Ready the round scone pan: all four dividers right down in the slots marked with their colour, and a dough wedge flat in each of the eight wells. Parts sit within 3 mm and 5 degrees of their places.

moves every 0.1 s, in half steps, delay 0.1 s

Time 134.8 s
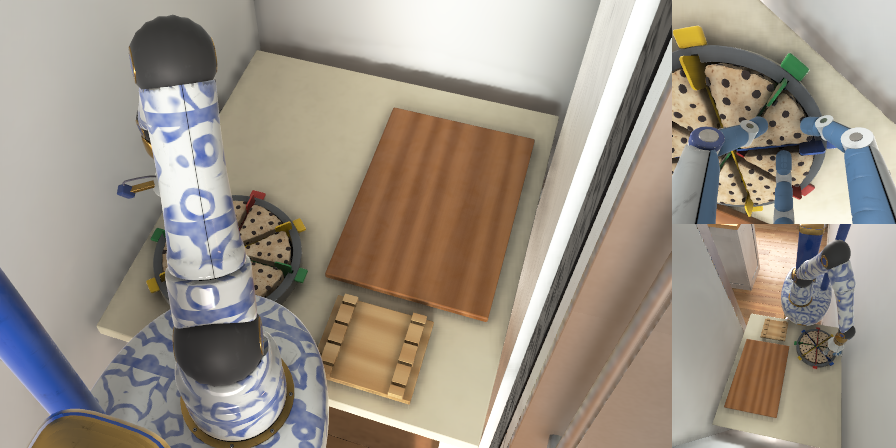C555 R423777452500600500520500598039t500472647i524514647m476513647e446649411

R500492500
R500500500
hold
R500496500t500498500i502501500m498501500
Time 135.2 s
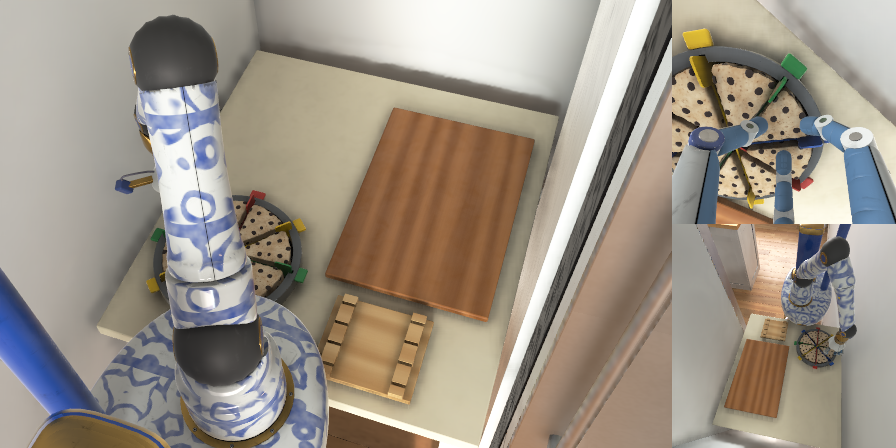C555 R423775452500600500520500598039t500472647i524514647m476513647e447647410

R502484499502502499500t500492500i507504500m493504500
R504470499503508501500t500487500i511507500m489507500
R513452498508524502500t500484500i514509500m485509500
R523440499514540503500t500483500i516509500m484510500
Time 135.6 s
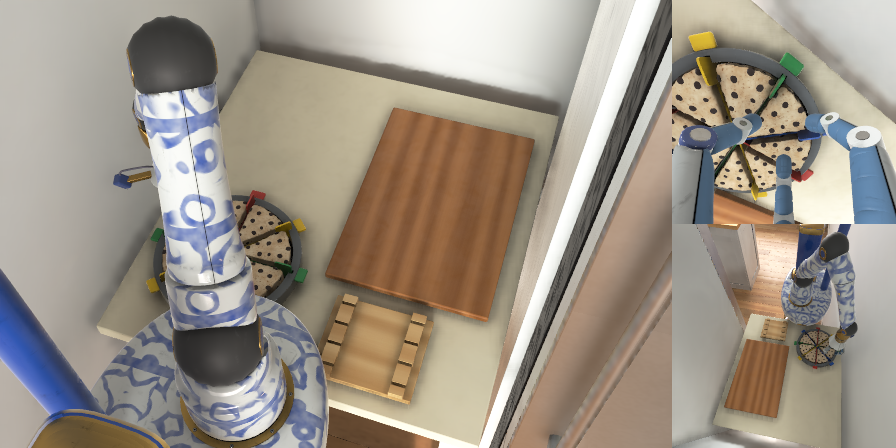C555 R423770452500600501525499597057t500463647i531518647m469518647e447645407

R529436497519556506500t500482500i517509500m483510500
R535440498523566509500t500482500i517509500m483510500
R539446497523572513500t500482499i517510499m484509499
R539452497523572516500t500483499i516510499m484509499
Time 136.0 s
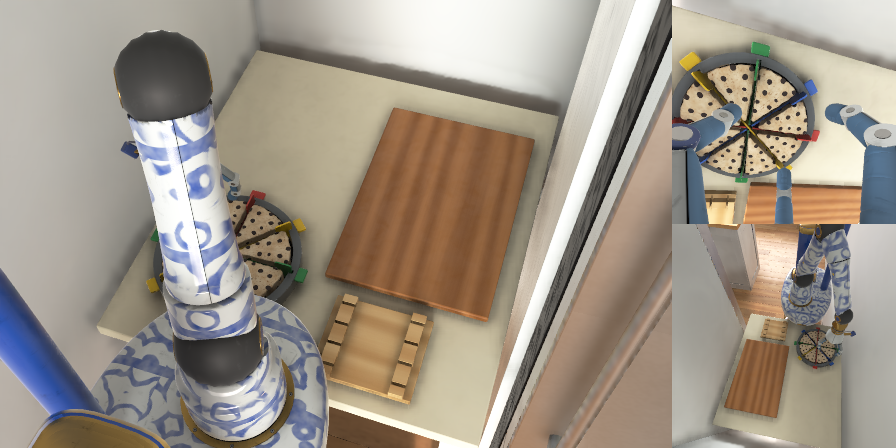C555 R430757452498599517564488576102t500441647i551529647m449530647e449636391

R541458496522570519500t500483499i516510499m484509499
R539462497522568521500t500488501i513507500m487508500
R535466498522562521500t500493501
R530472499519552521500t500495500
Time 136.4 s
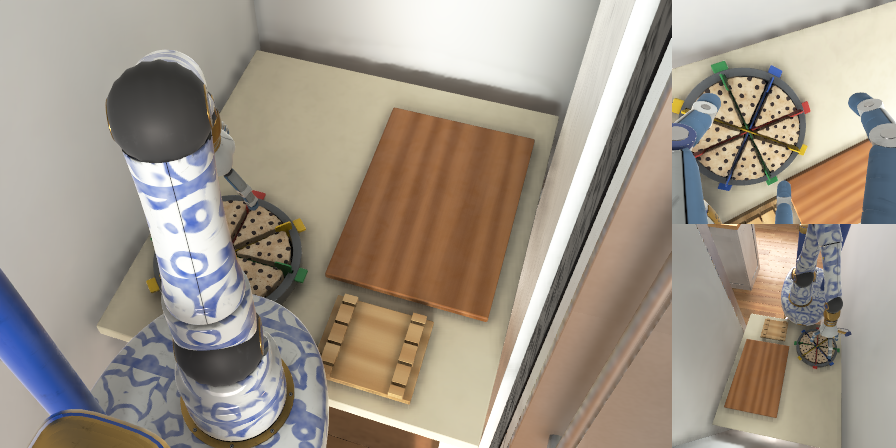C555 R440747452496593537596494526142t500420647i571541647m429541646e451631372

R523482499514538517500t500497499
R514488500508524512500t500499499
R506494501
R503498501
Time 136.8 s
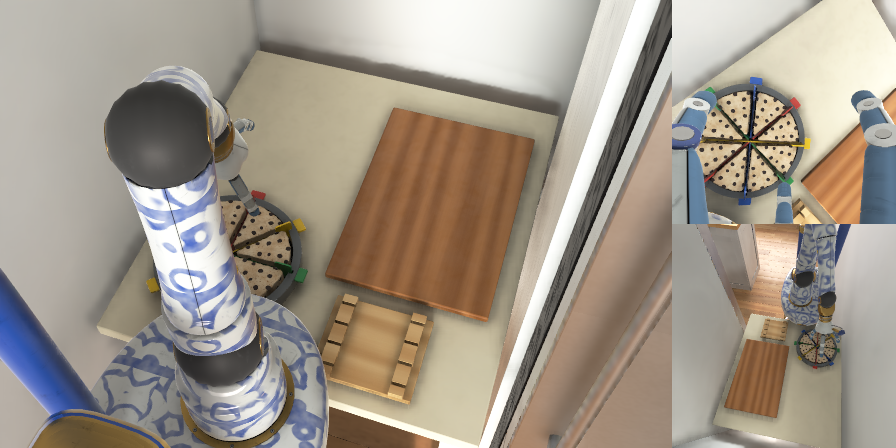C555 R443744452495590544600502506142t500418646i571541647m429541647e452630367

hold
hold
R496498501501494497500t500504500i497499500m502498500
R491498501499486496500t500509500i492496500m507495500
R488502501498480494500t500512501i490495500m510494500
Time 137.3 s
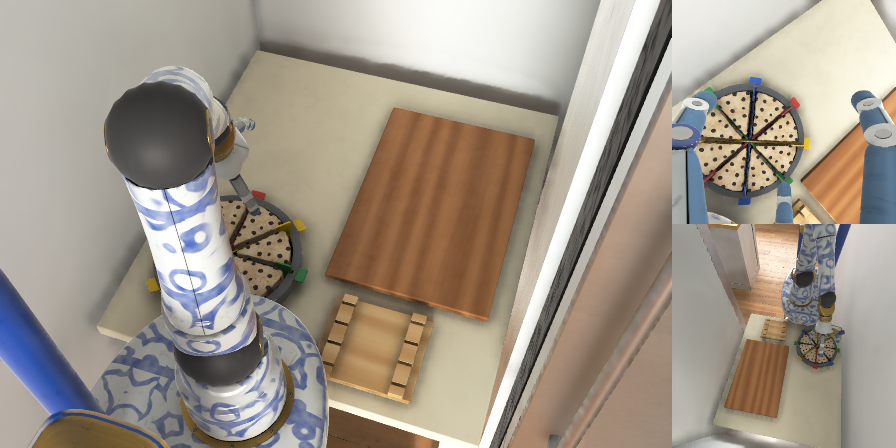C555 R443744452495590544600501508142t500419646i571540647m430541647e452630367

R488508501497476492500t500511500i491495499m509495499
R487512499497476492500t500508500i491495499m509495499
R486514500497476492500t500505500i491495500m510495500
R486514500497476492500t500504500i490494500m511494500
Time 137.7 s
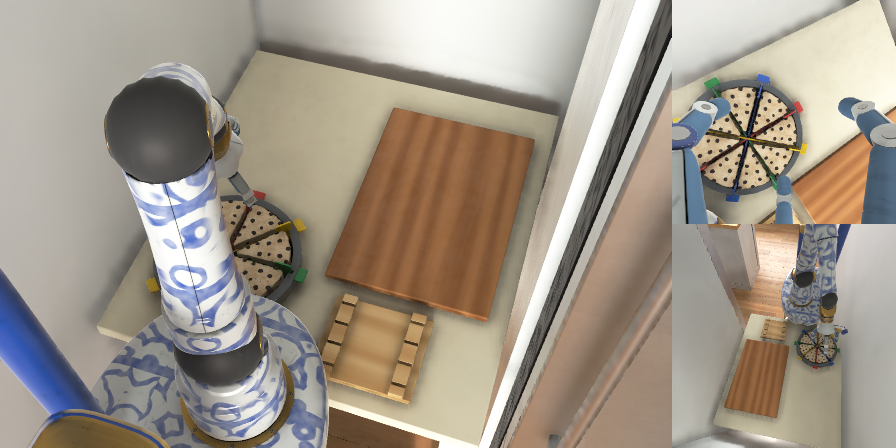C555 R440746452493591541596495527116t500434647i557533647m443533646e452631370

R487514502497476492500t500505500i490494500m511494500
R488514501494474492500t500507500i490494500m510494500
R487516499494474492500t500508500i490494500m510494500
R486516500496476493500t500508500i490494500m510494500
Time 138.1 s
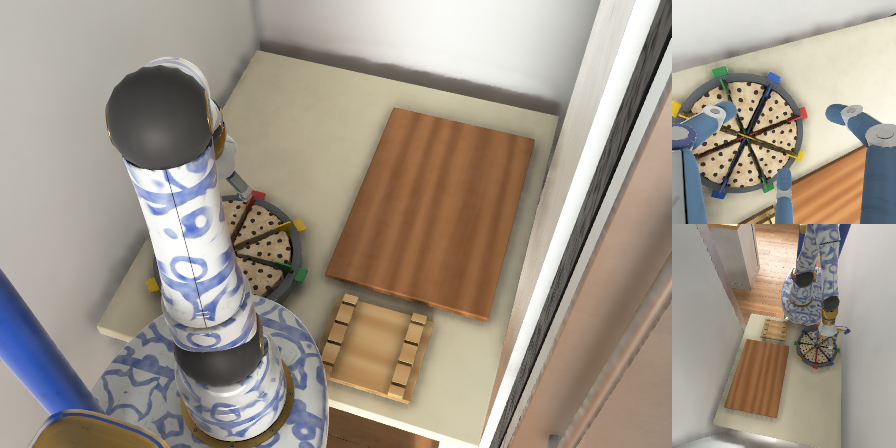C555 R437749452492592538590491542096t500439647i547527647m454527646e451631374

R486516500496476493500t500508500i490494500m510494500
R487518502494476492500t500508500i490494500m510494500
R487518502493476493500t500508500i489494500m510494500
R487518502493476493500t500511500i489494500m510494500
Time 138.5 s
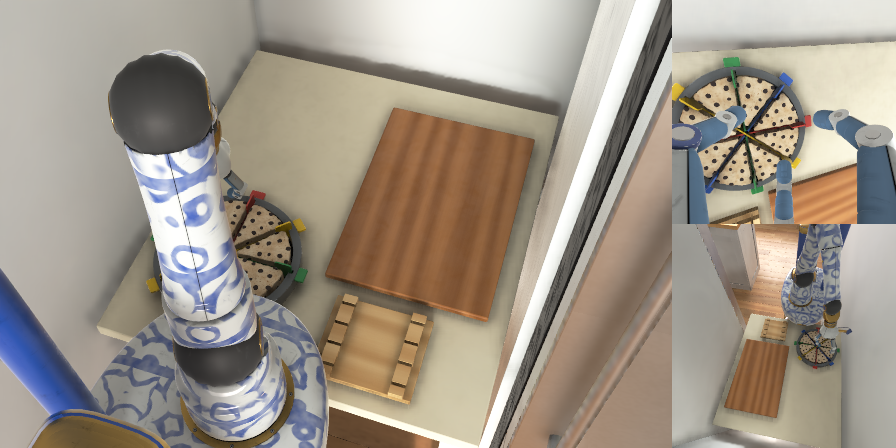C555 R434753452491594532580488558072t500449647i535520647m465520647e451632379

R487518499493476493500t500512500i495497500m504497500
R486518500493476493500t500512500i495497500m504497500
R487518502493478493500t500513500m503498500
R487520502493478493500t500504499i493496498m507496498
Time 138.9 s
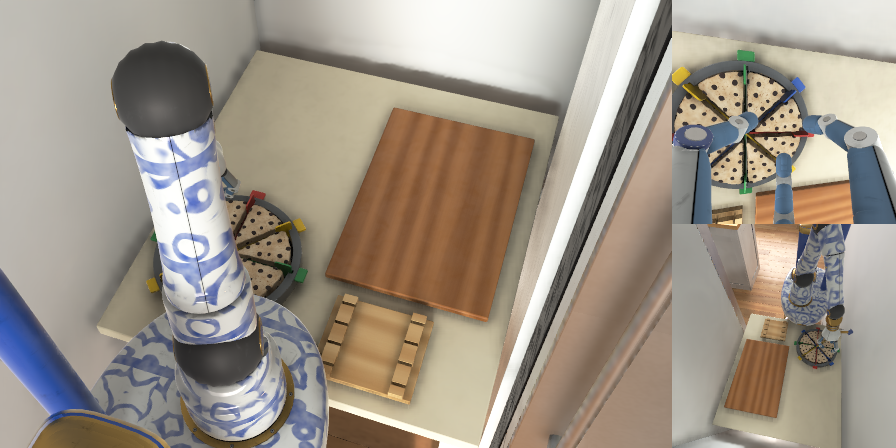C555 R431757452491597525566487574048t500465647i526515647m474515647e449635387

R488520501491476494500t500513495i481489492m519489492
R488520501491476494500t500502500i499499500m501500500
R487520502491478494500t500511497i491495496m509495496
R486522500491478494500t500498502i510506504m491506504
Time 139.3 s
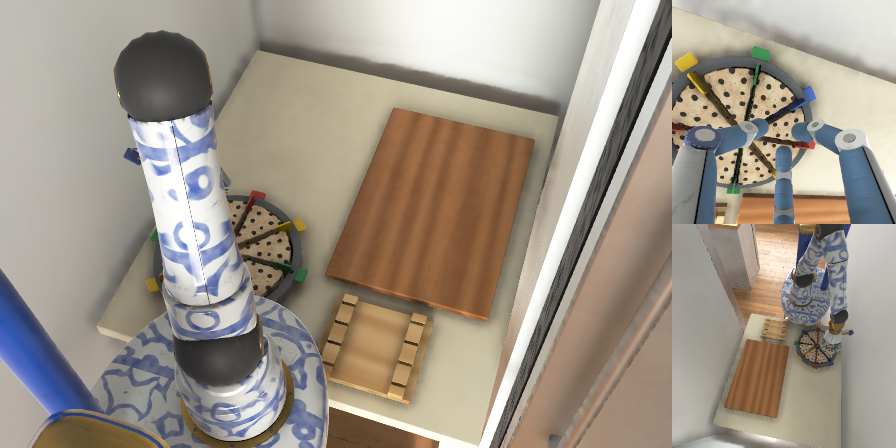C555 R428762452493598517551489585026t500474645i516509644m484509644e448637393

R486522500490476492500
R487522502490476492500
R486524500488478493500t500498501i504502501
R487528502488478493500
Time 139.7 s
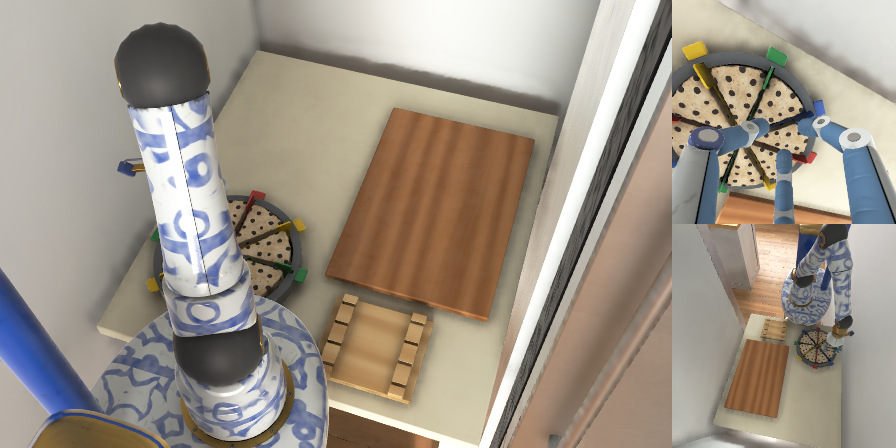C555 R425767452496600509535493593037t500473646i523513647m477513646e446641401

R487530502491480494500m499500500
R488530501492482496500
R493526500493488497500
R498516501496494498500
